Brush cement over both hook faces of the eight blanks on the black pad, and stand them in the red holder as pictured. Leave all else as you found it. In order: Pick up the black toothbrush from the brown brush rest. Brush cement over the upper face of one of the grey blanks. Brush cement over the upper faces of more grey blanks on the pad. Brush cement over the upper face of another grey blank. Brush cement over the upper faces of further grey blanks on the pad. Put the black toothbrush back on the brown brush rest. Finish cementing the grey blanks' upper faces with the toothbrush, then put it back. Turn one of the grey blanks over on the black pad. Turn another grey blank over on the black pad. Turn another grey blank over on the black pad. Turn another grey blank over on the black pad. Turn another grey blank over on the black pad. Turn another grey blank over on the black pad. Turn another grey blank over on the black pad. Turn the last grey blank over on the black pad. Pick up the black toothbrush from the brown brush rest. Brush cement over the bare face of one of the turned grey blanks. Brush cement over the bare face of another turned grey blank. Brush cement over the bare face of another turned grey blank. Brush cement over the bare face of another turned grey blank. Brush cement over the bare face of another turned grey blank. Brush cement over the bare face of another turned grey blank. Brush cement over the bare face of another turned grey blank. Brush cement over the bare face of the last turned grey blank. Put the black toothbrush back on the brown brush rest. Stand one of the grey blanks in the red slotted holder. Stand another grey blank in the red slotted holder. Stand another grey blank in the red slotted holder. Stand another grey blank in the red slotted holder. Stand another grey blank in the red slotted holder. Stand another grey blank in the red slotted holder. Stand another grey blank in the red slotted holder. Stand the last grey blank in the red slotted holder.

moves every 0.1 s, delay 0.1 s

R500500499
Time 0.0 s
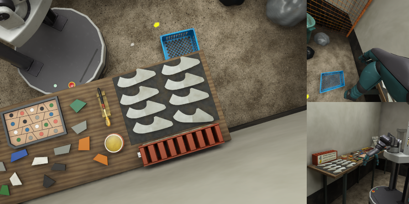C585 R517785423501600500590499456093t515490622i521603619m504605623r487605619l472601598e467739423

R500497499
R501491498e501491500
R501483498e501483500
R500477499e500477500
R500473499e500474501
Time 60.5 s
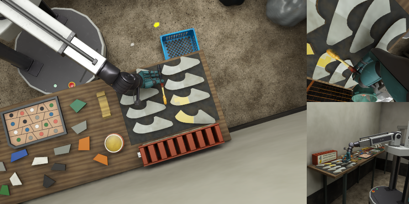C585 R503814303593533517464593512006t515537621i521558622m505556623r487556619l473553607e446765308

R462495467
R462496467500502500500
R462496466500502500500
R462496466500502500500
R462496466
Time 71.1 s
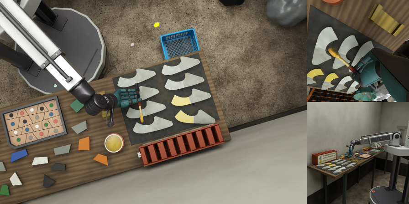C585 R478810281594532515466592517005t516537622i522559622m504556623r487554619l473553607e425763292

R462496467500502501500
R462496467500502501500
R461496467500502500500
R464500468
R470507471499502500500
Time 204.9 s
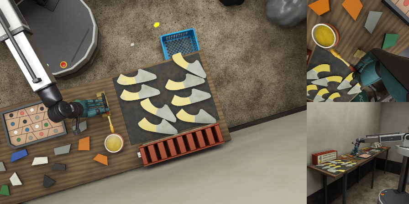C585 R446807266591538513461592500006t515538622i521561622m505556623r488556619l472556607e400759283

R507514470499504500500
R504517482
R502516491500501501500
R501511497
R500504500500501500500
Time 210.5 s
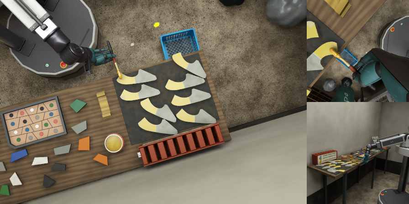C585 R451821333587539529462592489006t515538622i521560622m505556623r488556619l472556607e400768342

R501500473
R482500486
R471500503
R484500523
R504500532
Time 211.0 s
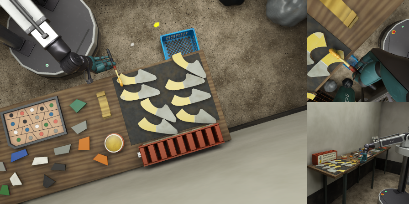C585 R448821325587539529462592490006t515538622i521560622m505556623r488556619l472556607e398769335

R517500517
R518501494
R511501478
R500500473
R488500486
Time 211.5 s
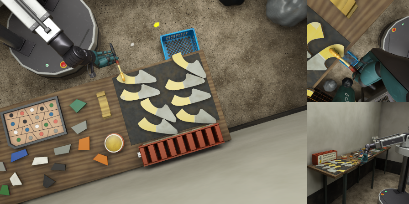C585 R453821329587539529462592489006t515538622i521560622m505556623r488556619l472556607e402769338

R481498501
R482486504
R487474495
R496476476
R503484459
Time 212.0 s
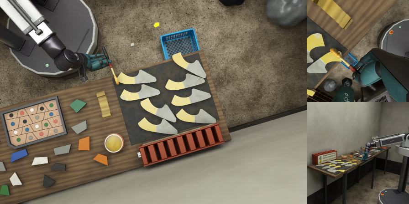C585 R445814324587539529462592489006t515538622i521561622m505556623r488556619l472556607e395762333

R506491460
R505494471
R503497485
hold
hold
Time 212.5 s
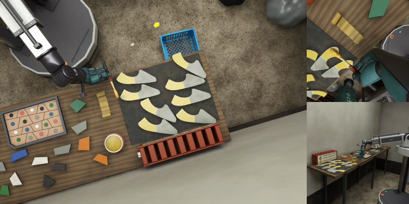C585 R447810309587539529462592489006t515538622i521561622m505556623r488556619l472556607e398760321

hold
hold
hold
R507503500500503500500
R514507500500506500500
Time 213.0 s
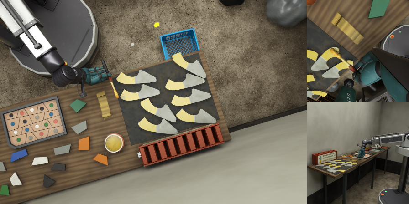C585 R447810309588539528462592490006t515538622i521561622m505556623r488556619l472556607e398760321

R521511500500508500500
R524512500501510500500
R521510499501509500500
R515508499500506500500
R508505500
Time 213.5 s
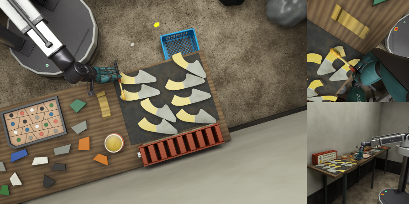C585 R458816309591539515461592497006t515538622i521561622m505556623r488556619l472556607e407765324

R503501500500501500500
hold
hold
R500511500501500499500
R499520500
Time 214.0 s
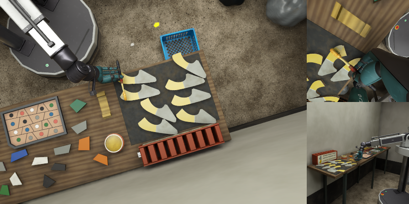C585 R459816309591538514462592497006t515538622i521561622m505556623r488556619l472556607e407765325

R491514501
R485504504
R490500506
R502500505
R515500498
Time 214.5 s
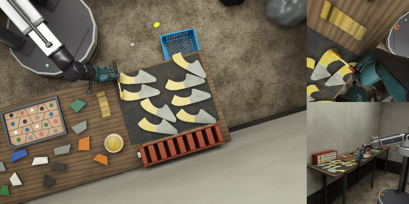C585 R455821311592537514463593498006t515537622i521560622m505556623r488556619l472556607e403770326

R520500491
R503500493
R484500499
R484500506
R496500509
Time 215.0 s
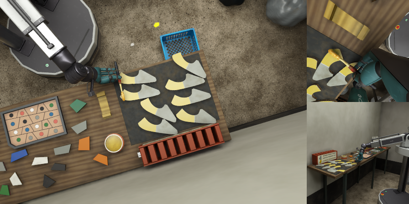C585 R455821309592538514462593498006t515537622i521560622m505556623r488556619l472556607e405770325

R511501500
R519501491
R505500493
R485498501
R477487503
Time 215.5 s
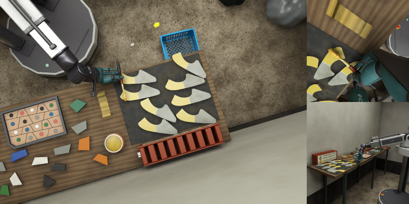C585 R457821309592538514462593498006t515537622i521560622m505556623r488556619l472556607e407770324

R479476499
R476476488
R472482479
R475488478
R482493483
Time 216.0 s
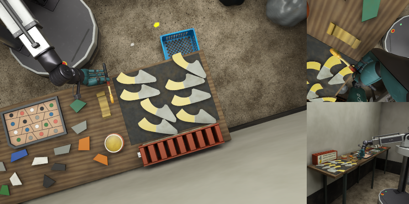C585 R442810303592538514462593498006t515538622i521561622m505556623r488556619l472556607e393761321

R491497491
R498500497
hold
hold
R501500498499500503500
R501499495497499507500
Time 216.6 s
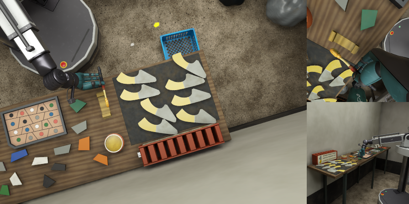C585 R440810301592538514462593498006t515538622i521561622m505556623r488556619l472556607e391760319

R501499493495498510500
R501500492494497513500
R501500491493496515500
R502500490492496516500
R502500490492497516500
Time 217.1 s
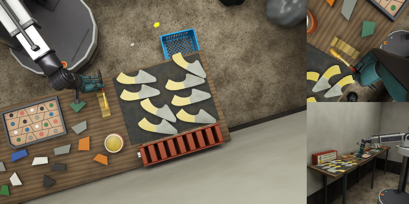C585 R439810297581556514445583487006t515538622i521561622m505556623r488556619l472556607e399755318

R502501490492497515500
R501502491493497515500
R501503491493497516500
R502503491492496516500
R502504491492496516500
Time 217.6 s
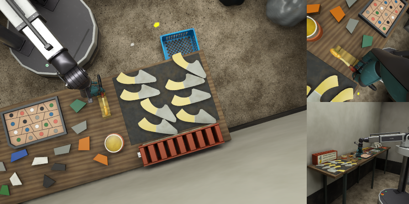C585 R439812292561579508425560473006t515538622i521561622m505556623r488556619l472556607e412753317

R502504490492497515500
R502504491493497515500
R502505491493496515500
R502506491492496515500
R502506491492497516500
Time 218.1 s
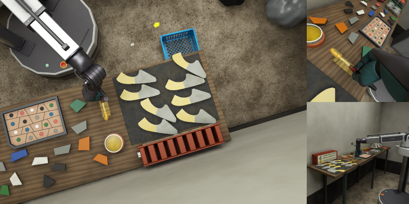C585 R439814286535594499414532460006t515538622i521561622m505556623r488556619l472556607e426756319

R502508492492497516500
R502510492493497515500
R501512493493497514500
R501512494494497511500
R501510496496498508500
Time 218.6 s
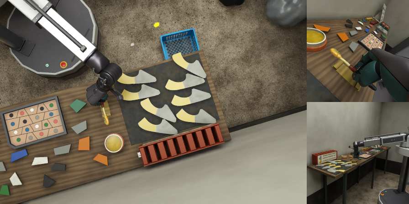C585 R438820281506599486412498452006t515538622i521561622m505556623r488556619l472556607e440768321

hold
R501501499499500501500
hold
R500500500
hold
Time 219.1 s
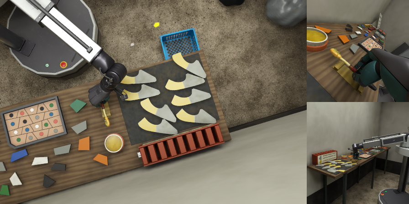C585 R438821281501599483413492451006t515538622i521561622m505556623r488556619l472556607e441770321

hold
R500506500501500499500
R500511501502500498500
R500512500501500498500
R500509499
R500505500
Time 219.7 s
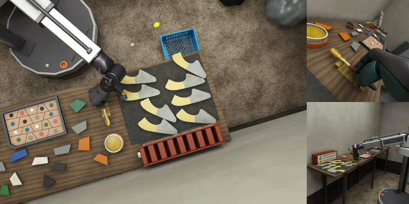C585 R438825281503599484413495451006t515538622i521561622m505556623r488556619l472556607e440772321

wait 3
Rt499506498i500498500m500496498
R500500499t500501500i500501500m500499500
Rt500499500m500501500r500501500l500501500
hold
Rt500499500i500501500m500501500r500502500l500502500
Ri500502500m500501500r500502500l500502500
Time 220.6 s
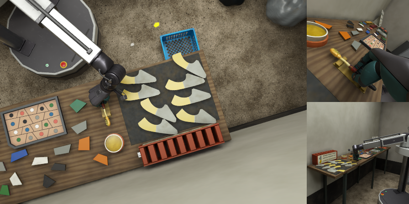C585 R438826281503599484413495451009t516536622i521562623m504558623r488556619l472556607e440773321

Rt500495499i500506500m500505499r500506500l500506500
Rt500492499i500510500m500509499r500509500l499509500
Rt500493500i500507500m500508500r500508500l501507500
Ri500503500l500508500
Ri500499500r500502501
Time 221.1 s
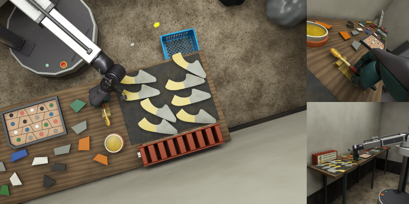C585 R438826281503599484413495451026t515528622i521571623m504566623r488566619l473566608e440773321

Ri500498500
R500496500i500498500r500501500l500501500
R500490500i500498500
R501483500
R501477499
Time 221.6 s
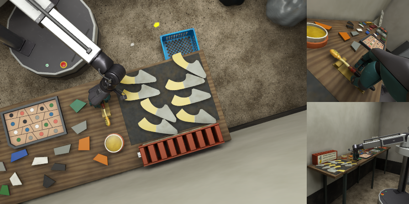C585 R438823281503599484413495451026t515527622i521568623m504567623r488568619l472570608e440770321

R500477499
R500482500
R500489500
hold
hold
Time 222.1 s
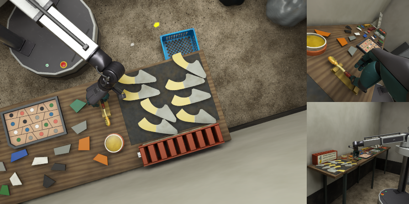C585 R438814281503599484413495451025t515527622i521568623m504567623r488568619l472570608e440763321

hold
B504499500
B516496500
B529493500
B536491500
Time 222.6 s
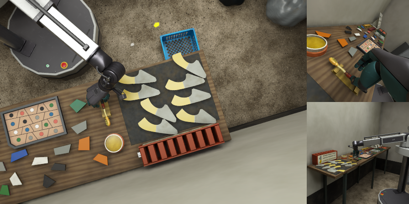C585 R440813280503599484413495451025t515527622i521568623m504567623r488568619l472570608e442763319

B535491500
B524494500
hold
hold
R498497502
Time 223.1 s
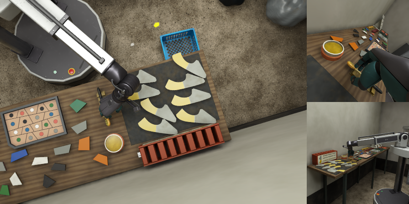C585 R452814269503599485413495451025t515527622i521568623m504567623r488568619l472570608e453762310

hold
hold
hold
hold
hold
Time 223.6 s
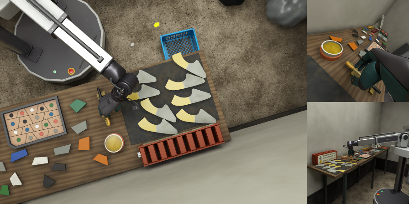C585 R451814270503599484413495451025t515527622i521568623m504567623r488568619l472570608e453763310

Rt500498500i500503500m500499499
Rt499489502i498513501m500491495r500494498l501498500
Rt499476502i496525499m500482487r501482489l503486497
Rt500470500i495529496m501477474r503468472l507472485
Rt501477499i496522495m502480471r503473470l508468470
Rt500485498m501489482r502484476l505478469
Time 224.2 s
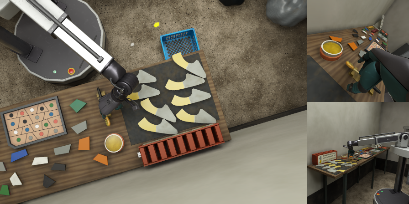C585 R451814270503599484413495451055t515501624i517596621m505545603r489541600l478548599e453763310

Rm501494492l503491481
Rt500496499m500498495r500498495
Rt500499499i500499500r500499494l501500495
R506500500501498500500t500504499i500496501l501500496
R513500500501494501500t500507500i500493502
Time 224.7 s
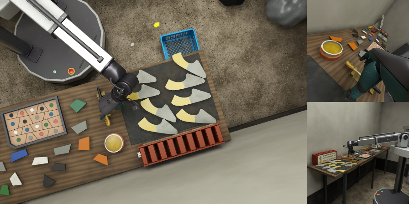C585 R452814270503599485413495450062t515492622i515601619m506537587r491532580l481533571e454762310

R522501500502490501500t500509500i500492502
R530501500503487501500t500510500i500494502
R536501501503484502500t500511500i500495501
R537501501503484502500t500511500i500494501
R537501500504484502500t500510500i500492501
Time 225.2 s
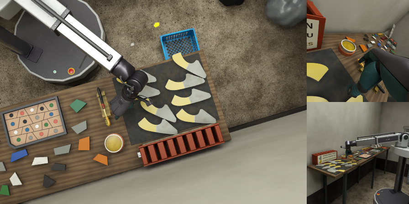C585 R469814270503600490429495430042t515507622i515591622m506537587r491532579l482533570e465762312

R537501500504483501500t500507500i500493501
R536501501504483501500t500506500i500492501
R537501501504483501500t500501500i500493500
R539503501503485501500t500497500i500490500m500499499r501499498l501500499
R541506501502487501500t500494500i499497500m501500500r500500499l501500500
